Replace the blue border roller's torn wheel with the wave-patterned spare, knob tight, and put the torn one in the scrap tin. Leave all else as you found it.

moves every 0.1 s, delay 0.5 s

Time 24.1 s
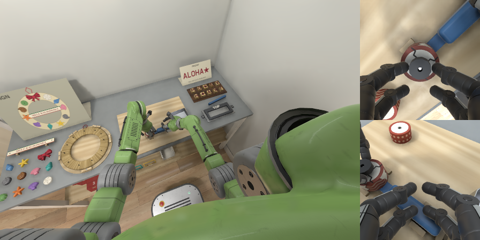C558 R478691366437569537551500586006t518489647i518511646m482511647r482489647e541627272 L450690349500600500591500459028t518522646i518478647m482478647r482521647e450620272

L508499499500451500500
L509499501500443500500t500482493i500526489m500511495r500489495
L509499503500441500500i500525490m500510496r500490496
L508499504501441500500
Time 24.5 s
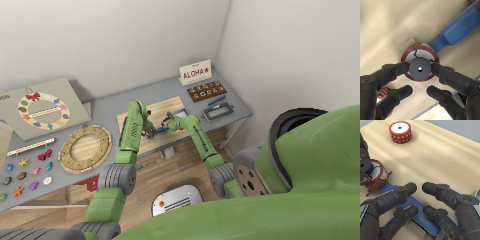C558 R478691366437569537551500586006t518489647i518511646m482511647r482489647e541627272 L451690349500600500595500469025t518520647i518479647m482484645r482515645e450620272

L507499506501441500500
L505499507500441500500t501484494i500523490m500508496r500492496
Rm500500501 L503499508500441500500t501486495i500522492m500507497r500493497
L501499508500441500500i500521493m500506498r500494498
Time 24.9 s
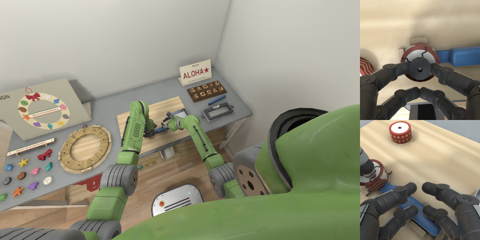C558 R478691366437569537551500586006t518489647i518511646m482511646r482489647e541627272 L454690349500600500593500538023t518519646i518480646m482494641r482506641e451622272

L499499508500441500500t500487495i500520493m500505498r500495498
L497499508500441500500i500519493m500504498r500496498
L496499507501441500500t500489496i500517494m500503499r500497499
L494499506501441500500i500516494m500502499r500498499
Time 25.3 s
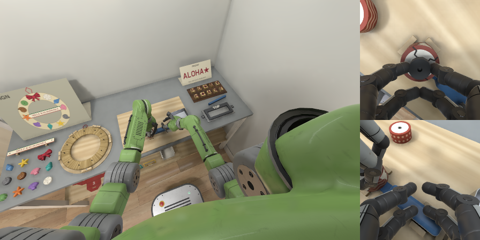C558 R478691366437569537551500586006t518489647i518511646m482511646r482489646e541627272 L457690352500600500531500595023t518519646i518480647m482494642r482506642e452624275

L493499505500441500500t500490497i500515495m500501500r500499500
L492500503500441500500
Rm500501500 L491500501500441500500
L491499499500441500500t500490497i500514496m500501500r500500499
